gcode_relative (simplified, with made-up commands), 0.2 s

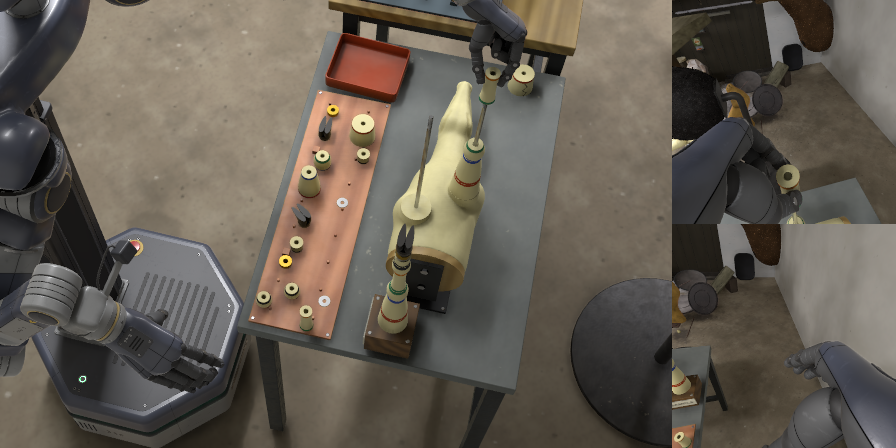R 351 -337 442, 25 43 -87, 87 -50 0, 96, tips 15 -12 123, 21 106 124, 4 106 125, -13 107 122, -28 104 102. L 707 184 536, 5 -50 -87, -99 -10 0, 8, tips 15 -29 124, 16 -59 125, 7 -45 63, -10 -43 56, -22 -42 50. Base. Camera 685 -826 1847, -11 46 -88, 97 25 1

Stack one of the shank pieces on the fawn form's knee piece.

T2 G91 G1 X0.0 Y0.0 Z-6.0 A0.0 B0.0 C0.0 S0.0
